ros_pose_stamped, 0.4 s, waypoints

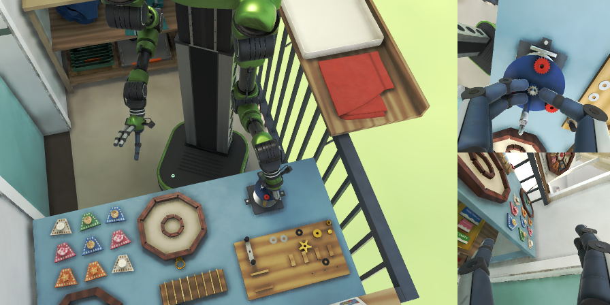R 391 -169 153, 99 7 -15, 16 -26 95, 126, tips 0 -75 146, 12 74 147, -12 74 147. L 372 392 105, -8 -5 -100, 73 67 -9, 14, tips 0 16 130, 12 -16 131, -12 -15 131. Base. Camera 1038 372 1674, -44 -10 -89, -27 96 3
right_pose: {position: {x: 0.3914, y: -0.1692, z: 0.1532}, orientation: {x: 0.586, y: 0.479, z: 0.533, w: 0.378}}
right_gripper: {position: 0.1261}
right_thumb: {thumb_x: 0.0000, thumb_y: -0.0749, thumb_z: 0.1456}
right_index: {index_x: 0.0115, index_y: 0.0737, index_z: 0.1467}
right_middle: {middle_x: -0.0115, middle_y: 0.0737, middle_z: 0.1467}
left_pose: {position: {x: 0.3720, y: 0.3924, z: 0.1054}, orientation: {x: -0.403, y: -0.914, z: 0.038, w: 0.025}}
left_gripper: {position: 0.0142}
left_thumb: {thumb_x: 0.0000, thumb_y: 0.0160, thumb_z: 0.1297}
left_index: {index_x: 0.0115, index_y: -0.0158, index_z: 0.1311}
left_middle: {middle_x: -0.0115, middle_y: -0.0149, middle_z: 0.1308}
base: {forward: 0.0000, left: 0.0000, turn_left: 0.000}

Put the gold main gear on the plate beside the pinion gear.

right_pose: {position: {x: 0.3913, y: -0.1692, z: 0.1531}, orientation: {x: 0.586, y: 0.479, z: 0.533, w: 0.378}}
right_thumb: {thumb_x: 0.0000, thumb_y: -0.0748, thumb_z: 0.1456}
right_index: {index_x: 0.0115, index_y: 0.0736, index_z: 0.1468}
right_middle: {middle_x: -0.0115, middle_y: 0.0736, middle_z: 0.1468}
left_pose: {position: {x: 0.3722, y: 0.3925, z: 0.1343}, orientation: {x: -0.403, y: -0.914, z: 0.038, w: 0.025}}
left_gripper: {position: 0.0338}
left_thumb: {thumb_x: 0.0000, thumb_y: 0.0287, thumb_z: 0.1298}
left_index: {index_x: 0.0115, index_y: -0.0278, index_z: 0.1311}
left_middle: {middle_x: -0.0115, middle_y: -0.0276, middle_z: 0.1308}
base: {forward: 0.0002, left: -0.0001, turn_left: 0.000}
